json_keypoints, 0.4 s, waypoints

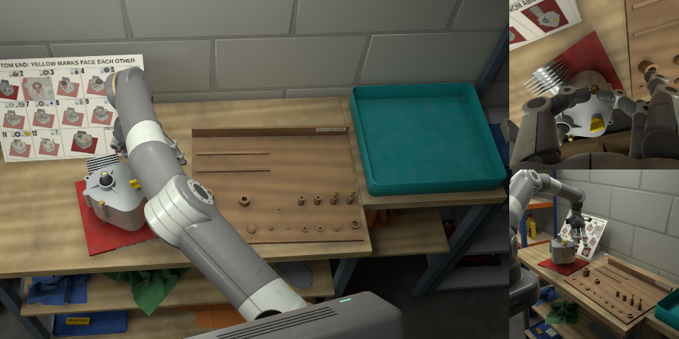R 719 289 167, 0 0 -100, -46 -89 0, 9, tips 0 -18 158, 30 95 177, 0 14 160, -30 95 176. Base. Camera -160 240 1441, 52 -15 -84, -21 -98 4
{"arm": {"points": [719.0, 288.7, 286.6, 725.2, 301.5, 166.6, 712.0, 276.2, 166.7], "thumb": [0.0, -17.6, 157.9], "index": [30.3, 94.8, 176.5], "middle": [0.0, 14.2, 159.8], "ring": [-30.3, 95.2, 176.2]}, "base": [0.0, 0.0, 0.000]}

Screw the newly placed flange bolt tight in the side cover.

{"arm": {"points": [720.2, 288.2, 286.9, 713.4, 303.3, 167.0, 725.7, 274.2, 166.8], "thumb": [0.0, -18.3, 157.8], "index": [30.3, 118.2, 161.8], "middle": [0.0, 16.0, 159.8], "ring": [-30.3, 121.1, 159.7]}}
